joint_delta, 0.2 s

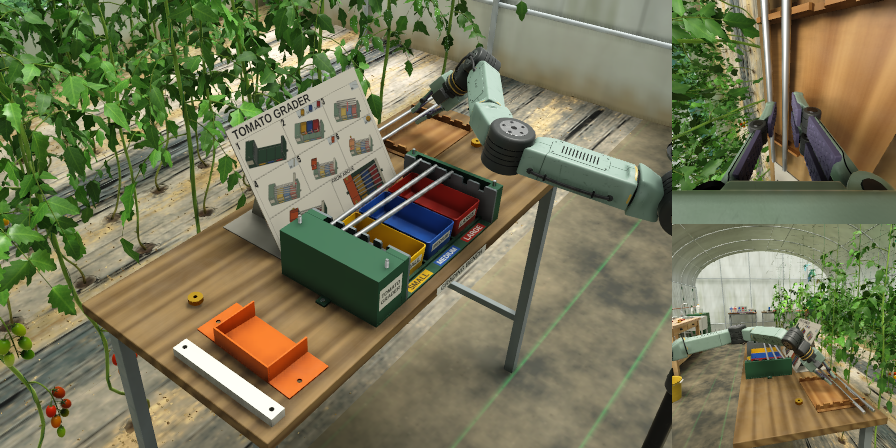R joints -23 98 89 80 119 71 28, 957 -172 72, 67 0 -74, -74 0 -67, 19. Torso joints 606. Base. Camera 43 1311 957, 51 -62 -59, -77 -63 0

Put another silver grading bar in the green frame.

R499495503499505492501500 B500500500
